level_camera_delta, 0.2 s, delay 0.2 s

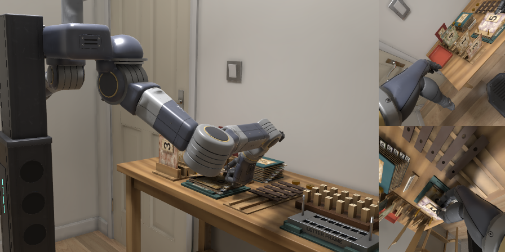R 132 378 1297, -60 23 77, 24 97 -10, 4, tips 17 38 124, 24 58 125, 6 56 125, -9 36 64, -21 41 53. L -266 184 1585, -10 99 -7, -92 -12 -37, 96, tips 15 12 123, 21 -106 124, 4 -106 125, -13 -107 122, -28 -104 102. Base. Camera 443, 0 18 98, 100 -2 0

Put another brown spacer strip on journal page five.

R511502489488500490524t498487501i500512501m500513500r500502500l500500505 L500500500 B500500500
